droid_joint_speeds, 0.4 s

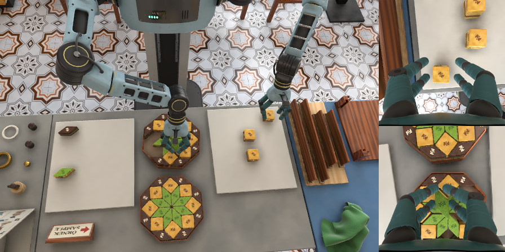R joints 88 10 -113 95 -119 69 11, 478 9 846, 39 -4 -92, -9 -100 0, 5, tips 19 -13 128, 19 9 127, -19 21 130, -19 -20 131. L joints 84 106 -118 129 -125 43 -57, 354 399 834, 39 -3 -92, -7 -100 0, 48, tips 19 32 131, 19 -32 131, -19 -33 131, -19 33 131. Torso joints 704. Base. Camera 823 -17 1808, -40 8 -91, 7 100 6

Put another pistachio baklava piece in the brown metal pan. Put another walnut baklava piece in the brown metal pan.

[0.00, 0.00, 0.00, -0.01, 0.01, 0.00, 0.00, 0.95, 0.000, 0.000, 0.000, 0.000, 0.000, 0.000, 0.000, 0.000, 0.000, 0.000, 0.000, 0.000, 0.00, 0.00, 0.00, 0.00, 0.01, 0.00, -0.01, 0.57, 0.000, 0.000, 0.000, 0.000, 0.000, 0.000, 0.000, 0.000, 0.000, 0.000, 0.000, 0.000, 0.000, 0.000, 0.000, 0.000]
